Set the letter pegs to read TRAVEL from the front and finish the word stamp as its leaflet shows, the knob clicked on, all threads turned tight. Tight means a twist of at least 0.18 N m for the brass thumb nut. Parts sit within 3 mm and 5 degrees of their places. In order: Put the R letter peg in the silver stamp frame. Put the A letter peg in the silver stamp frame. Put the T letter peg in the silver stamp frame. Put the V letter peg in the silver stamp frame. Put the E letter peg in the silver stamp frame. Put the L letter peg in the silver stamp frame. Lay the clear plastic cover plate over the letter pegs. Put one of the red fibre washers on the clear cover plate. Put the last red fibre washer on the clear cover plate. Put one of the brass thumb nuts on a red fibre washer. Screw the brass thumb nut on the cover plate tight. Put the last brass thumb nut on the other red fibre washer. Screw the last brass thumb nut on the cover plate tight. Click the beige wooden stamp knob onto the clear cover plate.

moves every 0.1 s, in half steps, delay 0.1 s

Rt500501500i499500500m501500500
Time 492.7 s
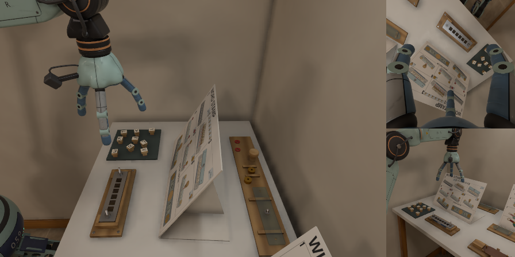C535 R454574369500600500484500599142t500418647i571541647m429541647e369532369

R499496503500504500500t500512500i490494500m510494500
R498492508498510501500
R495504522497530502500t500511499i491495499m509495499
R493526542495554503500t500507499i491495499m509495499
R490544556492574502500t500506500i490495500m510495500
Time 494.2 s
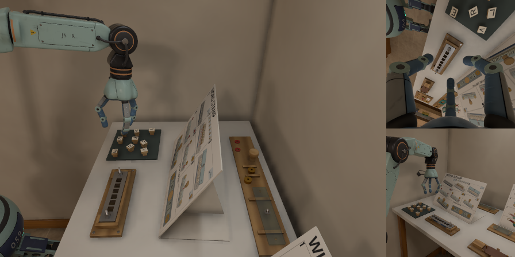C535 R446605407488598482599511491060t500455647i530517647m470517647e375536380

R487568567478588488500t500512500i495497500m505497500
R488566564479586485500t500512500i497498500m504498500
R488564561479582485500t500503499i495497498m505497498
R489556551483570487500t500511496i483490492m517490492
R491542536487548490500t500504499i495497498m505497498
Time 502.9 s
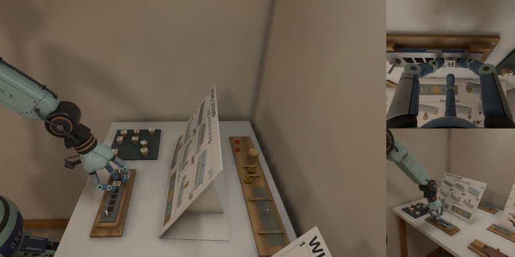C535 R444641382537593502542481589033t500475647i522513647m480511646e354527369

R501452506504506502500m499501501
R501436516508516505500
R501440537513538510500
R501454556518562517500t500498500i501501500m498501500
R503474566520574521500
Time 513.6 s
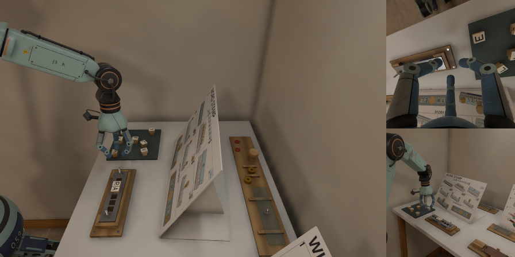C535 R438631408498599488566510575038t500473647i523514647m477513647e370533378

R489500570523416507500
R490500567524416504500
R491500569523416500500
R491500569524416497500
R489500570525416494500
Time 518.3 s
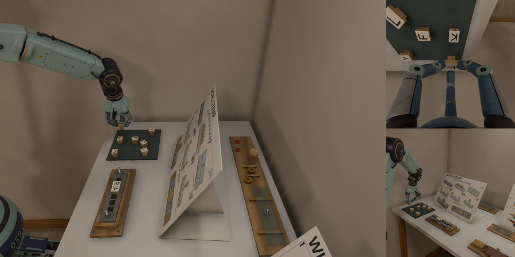C535 R432632452495595530414480546019t500481647i516512647m490506644e373535385

R510488440478582518500
R510490440479582515500
R511490442478582514500
R512490439477584509500
R510492440478584506500
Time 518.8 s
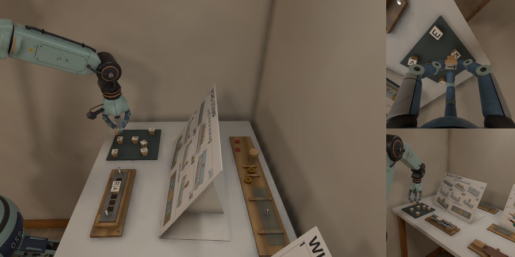C535 R434628436496599515474485595019t500480647i517512647m490506644e370533381

R508494441479584504500
R510494440478586502500
R511494442478584499500
R511496442479584496500
R510498440479586492500
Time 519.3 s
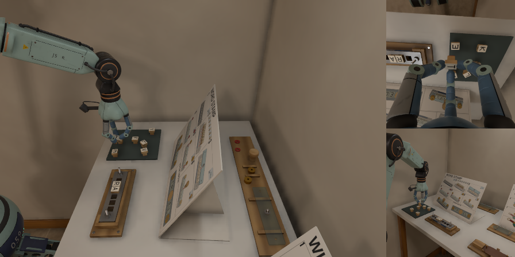C535 R437626419498600498550503587019t500480647i517512647m490506644e369532379

R510500440479584489500
R510500440482582485500
R510502440481584484500
R508502441482582483500
R510502440482582478500
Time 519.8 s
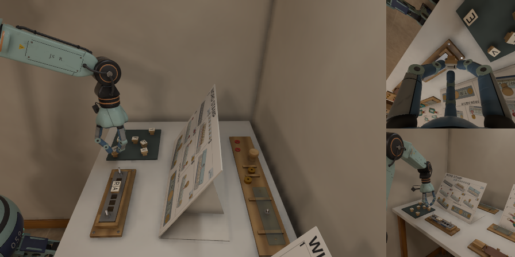C535 R440626402500598481597505524019t500480647i517512647m490506644e368532377

R509508443484578477500
R507518451485568479500
R506532464487550482500
R505540478493532488500i496492497
R502538487496516493500
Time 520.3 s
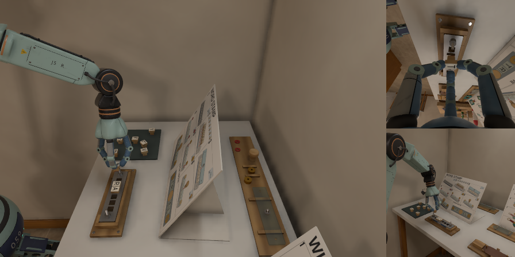C535 R442630388501594467591485461019t500480647i517512647m490506644e370533377

R500528496
R498516501
hold
R500500500
hold
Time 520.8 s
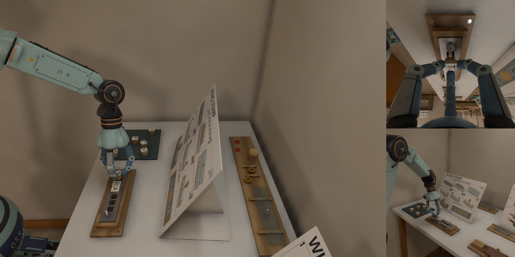C535 R443636386502594465588482455019t500480647i518511647m490506644e373534378

R500500500
R498504501498500501500
R499510503
R501514502498500501500
R500516500
R498516501
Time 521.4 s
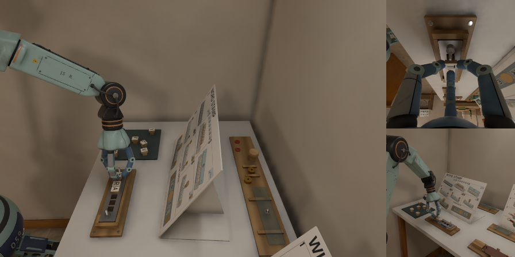C535 R443638386501593464588482455019t500480647i518511647m490506644e374535378

R500514500
R500510500
hold
hold
hold
Rt500503499i498496499
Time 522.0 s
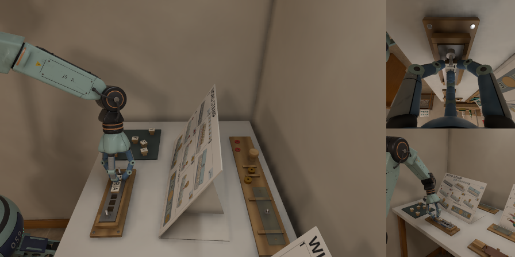C535 R442641386501593464588482455019t500480647i518511647m490506644e375535379

Rt500501500i499500500
Rt500498500i502501500m498501500
Rt500496500i504502500m496502501
Rt500493499i506502499m491505501
Rm490505502
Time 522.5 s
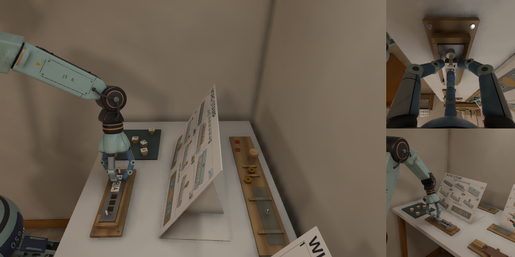C535 R442641386501593464588482455025t500477647i520513647m487507644e375535379

Rt500497500i502501500m492505502
Ri501500500m495503501
R500494500m497502501
R500482500
R503464505
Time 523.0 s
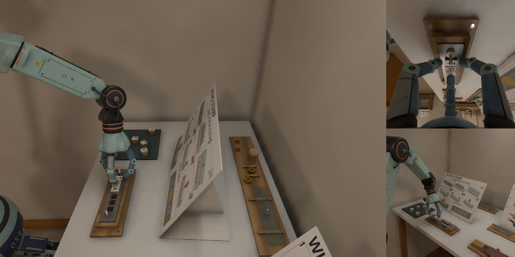C535 R442640386501593464588482455038t500473647i524514646m478513646e375535379

R508448516500496500500
R517450539501490502500
R529466569501482502500
R538484589501476502500
R541496597502474499500
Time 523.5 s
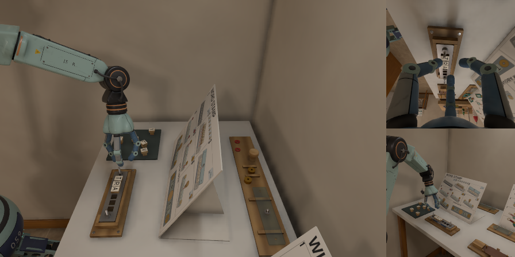C535 R447629397504594465592483464038t500473647i524514646m477513646e374535380

R540502595502476499500
R538504592502476499500
R533514576502480499500
R524528554502486499500
R513534532502490499500
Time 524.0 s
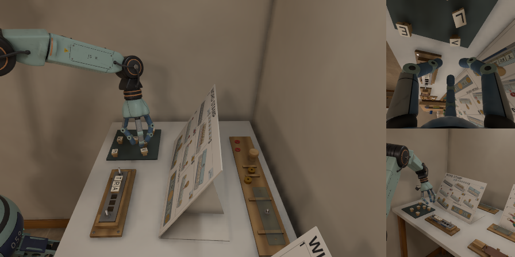C535 R457631421511594467597483483038t500473647i524514646m477513646e383543392

R505532511
R501524502
hold
hold
hold
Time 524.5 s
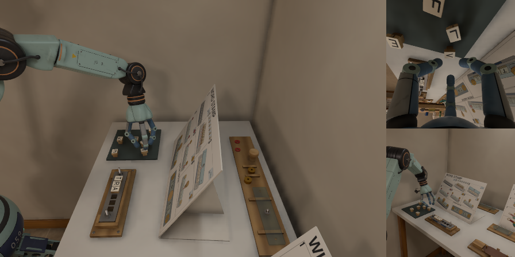C535 R458637423512594468598483486038t500473647i524514646m477513646e386546395

R499508498500502500500
R497516499
R497522499
R497526499
R500524500
R500518500
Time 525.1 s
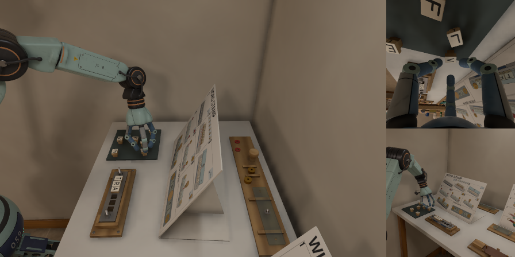C535 R458641423512594468597483486038t500473647i524514646m477513646e387547396

R500510500
hold
hold
R500500500t500506500i495497500m505497500
Rt500512500i490494500m509495500
Rt500508500i493496500m507496500
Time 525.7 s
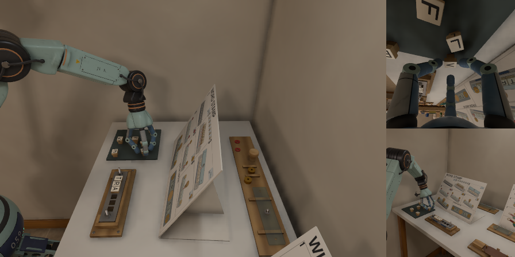C535 R458644423512594468597483486036t500474647i523513646m478513646e388548396

Rt500504498i495497498m505497498
Rt500504497i494495496m505497497
Ri495495496
Rt500507498i494493497m505497498
Rm503498499
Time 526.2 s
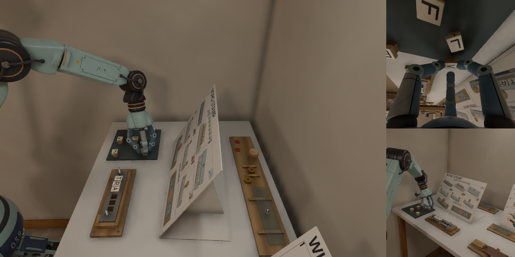C535 R458644423512594468597483486021t500480646i517512646m487507644e388548396

hold
R500498500
R500488500
R499474498
R498454489500502500500
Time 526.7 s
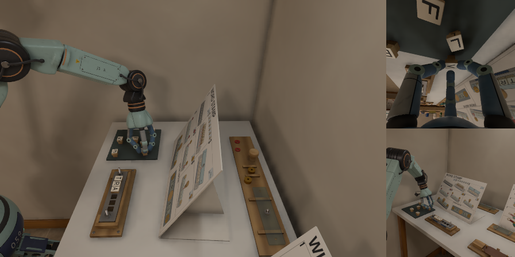C535 R458643423512594468597483486018t500481647i517512646m490505643e387547396

R494440475500506500500
R484448444500510500500
R476470416500514500500i495491497
R472486402500518500500
R471494396500518500500
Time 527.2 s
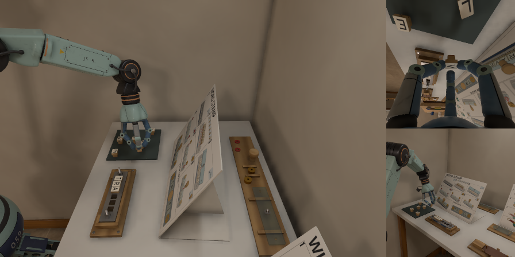C535 R455631412510594468596483479018t500481647i517512646m490505643e381540388

R472498393498518501500
R473498395498518501500
R472500397498518501500
R472502402500518500500
R478510422500514500500
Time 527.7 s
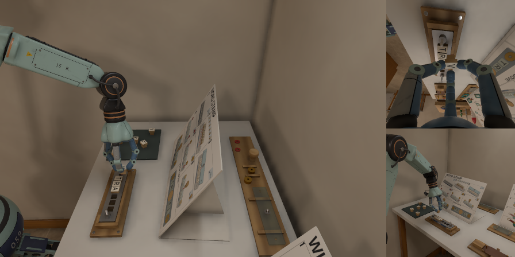C535 R447630383504594467591483463018t500481647i518511647m490505643e371533376

R483518442498510501500
R492524468498506501500
R497526488
R498516497
hold
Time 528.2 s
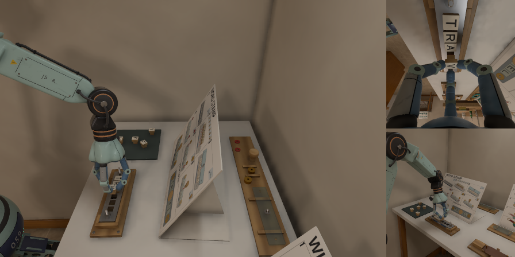C535 R443635370501594467588483455018t500481647i518511647m490505643e370532373

R500500500
hold
hold
hold
R498506501498498497500
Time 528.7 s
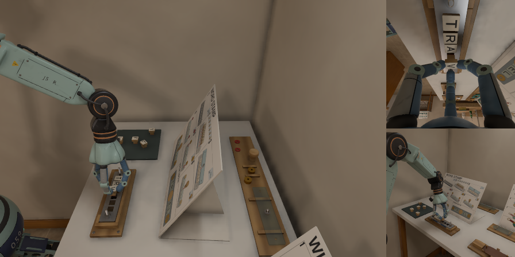C535 R443636370501594466588483456018t500481647i518511647m490505643e370532373

R498512501496496493500
R498514501
R499514498501500497500
R500516500
R500516500
